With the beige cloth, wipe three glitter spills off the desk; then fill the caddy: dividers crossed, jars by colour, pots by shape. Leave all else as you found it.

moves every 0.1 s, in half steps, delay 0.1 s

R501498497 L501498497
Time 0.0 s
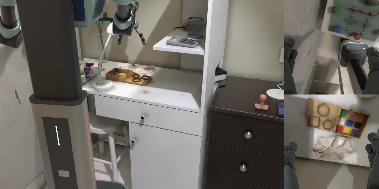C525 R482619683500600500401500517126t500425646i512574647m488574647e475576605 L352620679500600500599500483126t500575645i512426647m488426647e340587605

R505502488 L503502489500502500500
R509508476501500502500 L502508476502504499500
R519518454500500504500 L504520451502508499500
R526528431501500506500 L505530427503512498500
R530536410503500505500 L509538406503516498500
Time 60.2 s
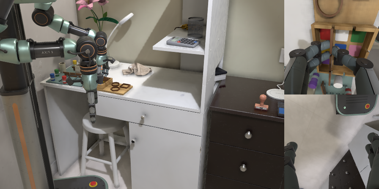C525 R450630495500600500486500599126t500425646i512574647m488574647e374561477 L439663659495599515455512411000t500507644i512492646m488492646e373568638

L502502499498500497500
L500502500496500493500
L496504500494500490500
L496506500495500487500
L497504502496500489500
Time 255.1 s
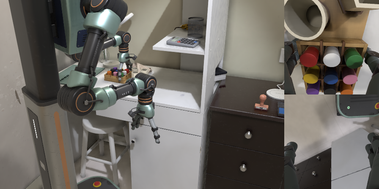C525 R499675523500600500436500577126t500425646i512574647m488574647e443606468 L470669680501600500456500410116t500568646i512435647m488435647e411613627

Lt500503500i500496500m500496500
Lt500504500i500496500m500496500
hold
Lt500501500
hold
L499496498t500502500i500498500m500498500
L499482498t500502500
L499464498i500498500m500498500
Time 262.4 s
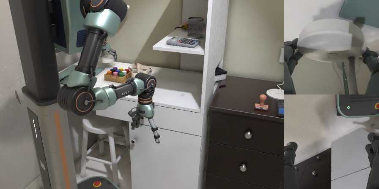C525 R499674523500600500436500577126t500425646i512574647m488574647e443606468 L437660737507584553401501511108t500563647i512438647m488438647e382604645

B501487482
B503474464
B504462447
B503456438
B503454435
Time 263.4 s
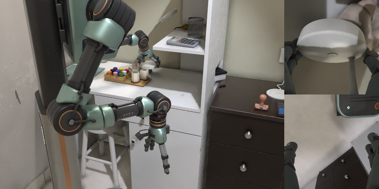C525 R509675479500600500460499592126t500425646i512574647m488574647e439606442 L508660701521584550407501538108t500563646i512438647m488438647e430604629

hold
hold
hold
hold
hold
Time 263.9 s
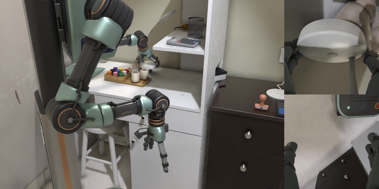C525 R509675480500600500460500592126t500425646i512574647m488574647e439606442 L508660702521584549407501538108t500563646i512438647m488438647e429604629

hold
hold
L492486495498496501500
L485472490498492501500
L471456487496486500500
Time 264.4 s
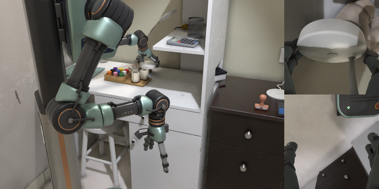C525 R509674480500600500460500592126t500425646i512574647m488574647e439606442 L506658702519585549406501535108t500563646i512438647m488438647e428604630

L457446479494478501500
L441440468492470502500
L426444451492464502500
L416456436493460504500
L411470425495460503500
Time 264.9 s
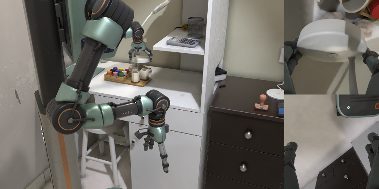C525 R508674480500600500460500592126t500425646i512574647m488574647e439606442 L491646693505588547400500510108t500563646i512438647m488438647e414598635

L410484419498460501500
L410492416500460500500
L414502414501460502500
L415508416503460501500
L412514415504460502500
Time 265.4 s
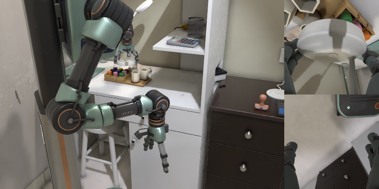C525 R508674480500600500460500592126t500425646i512574647m488574647e439606442 L468646672488588546403500475108t500563646i512438647m488438647e397591635

L413520419505462501500
L415532423507460503500
L417544431507460503500
L426560446506460506500
L435570464507462508500
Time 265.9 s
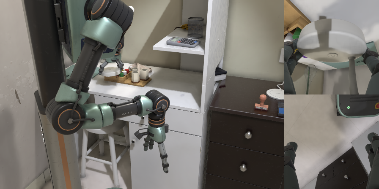C525 R508674480500600500460500592126t500425646i512574647m488574647e439606442 L445658653468585543419500441108t500563646i512438647m488438647e386595621

L454568485506468506500
L469562500507476503500
L485548506505484501500
L492538502
L499518498
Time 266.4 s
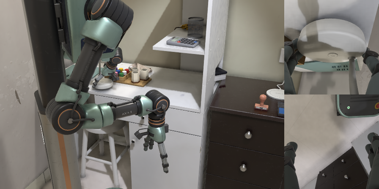C525 R508674480500600500460500592126t500425646i512574647m488574647e439606442 L439671653459582540430500428108t500563646i512438647m488438647e388604609

hold
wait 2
L500498500t500472501i500524501m500522501
Lt500490501i500508501m500507501
Lt500501500i500499500m500499500
Lt500502500i500498500m500498500
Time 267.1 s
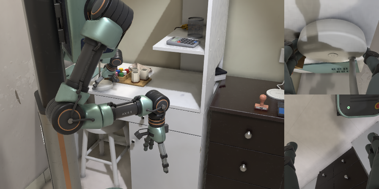C525 R508674480500600500460500592126t500425646i512574647m488574647e439606442 L439672653460582540430500429112t500566646i512436646m488437647e389605609

Lt500502500i500497500m500497500
Lt500503500i500496500m500496500
Lt500504500i500496500m500495500
Lm500498500
Lt500501500m500499500
hold
L502498499t500503500i500497501m500497500
L510490489t500505500i500495501m500495500
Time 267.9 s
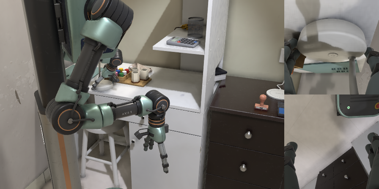C525 R508675480500600500460500592126t500425646i512574647m488574647e439606442 L439672653459582540430500429123t500571646i512431646m488431647e389605609

L520482479
L528476469
L534474463t500495500i500504500m500505500
L536478455494500494500t500488500i500512500m500512500
L537484448488500488500t500488500m500512500
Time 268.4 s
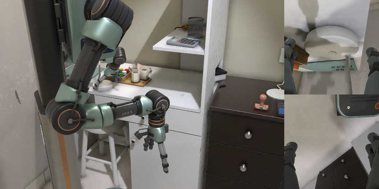C525 R508675480500600500460500592126t500425646i512574647m488574647e439606442 L445667646460582540430501429126t500572646i512429647m488430647e393610601

L539490437480500482500t500490499i500510499m500510499
L547494423475500478500t500499501i500501500m500501500
L552494416473500474500t500488503i500509502m500509502
L553496413472498472500t500501500i500502500m500501500
L552496411472498472500t500500498
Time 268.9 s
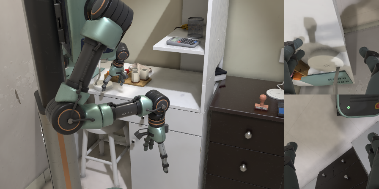C525 R508675480500600500460500592126t500425646i512574647m488574647e439606442 L458666628477594523430500429098t500557648i512442648m488443648e395613592

L551496414475500473500t500501499i500500499m500501500
L545494427477500477500t500484501i500512501m500513501
L538496438481500479500t500496500i500503500m500503500
L526498457485500486500t500504499i500497499m500496499
L516498472489500490500
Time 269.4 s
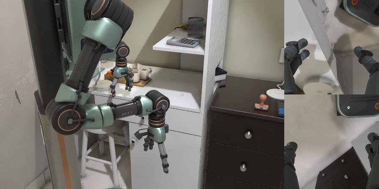C525 R508675480500600500460500592126t500425646i512574647m488574647e439606442 L470665608497600503430500428086t500552647i512448648m488449648e397615581

L509498488t500505499
hold
hold
hold
hold
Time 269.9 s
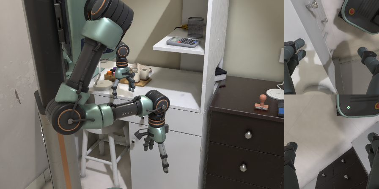C525 R508675480500600500460500592126t500425646i512574647m488574647e439606442 L472665606500600500430500428099t500559646i512443646m488443647e397615580

hold
hold
L500500500
hold
L500500500
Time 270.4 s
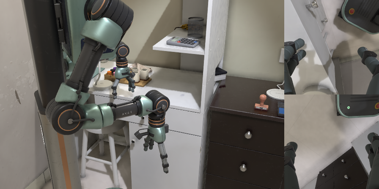C525 R508675480500600500460500592126t500425646i512574647m488574647e439606442 L472665606500600500430500428099t500559645i512443646m488443647e397615580

hold
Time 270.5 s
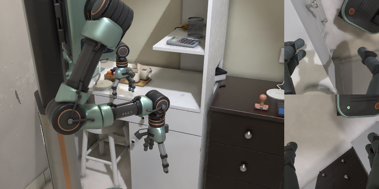C525 R508675480500600500460500592126t500425646i512574647m488574647e439606442 L472665606500600500430500428099t500559645i512443646m488443647e397615580

hold
hold
hold
hold
hold
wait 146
done
